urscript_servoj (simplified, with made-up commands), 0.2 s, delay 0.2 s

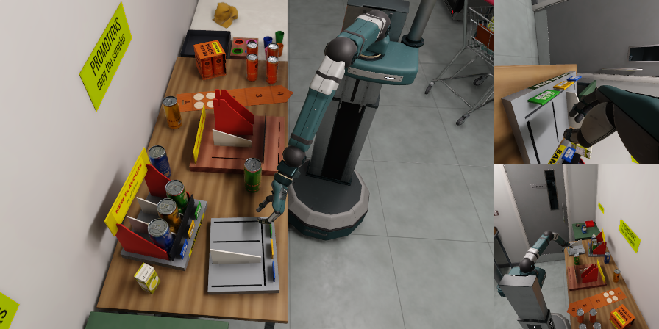R joints 17 71 71 -15 -61, 769 -239 1021, 28 -63 -72, 89 46 -6, 22, tips 15 28 124, 24 66 126, 7 65 125. Torso joints 890. Base. Camera 1396 -92 2110, -59 -18 -78, -29 96 -1
servoj([0.2954, 1.2448, 1.2394, -0.2599, -1.0580])
rq_move(196)
set_thumb([0.015, 0.028, 0.124])
set_index([0.024, 0.066, 0.126])
set_middle([0.007, 0.065, 0.125])
set_torso([0.890])
set_base([0.000, 0.000, 0.0000])

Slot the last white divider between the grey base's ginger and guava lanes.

servoj([0.2933, 1.2517, 1.2280, -0.2546, -1.0571])
rq_move(195)
set_middle([0.007, 0.066, 0.125])
set_base([-0.103, -0.005, 0.1069])
